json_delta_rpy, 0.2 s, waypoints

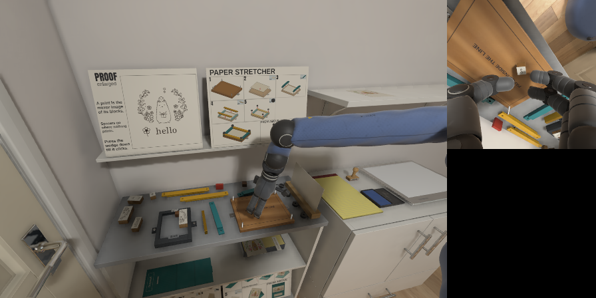R 630 -314 68, 13 10 -99, -67 75 -1, 23, tips 0 -23 159, 15 23 161, -15 22 160. Base. Head -16 28. Camera 143 -31 640, 85 -23 -47, -27 -96 0

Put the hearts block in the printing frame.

{"arm": {"position": {"x": 1.9, "y": 0.6, "z": -23.6}, "rotation": {"roll": 0.5, "pitch": -0.3, "yaw": 0.0}, "thumb": {"thumb_x": 0.0, "thumb_y": -0.3, "thumb_z": 0.1}, "index": {"index_x": 0.0, "index_y": 0.8, "index_z": 0.0}, "middle": {"middle_x": 0.0, "middle_y": 0.2, "middle_z": 0.1}}, "base": {"forward": -0.1, "left": 0.1, "turn_left": 0.0}}
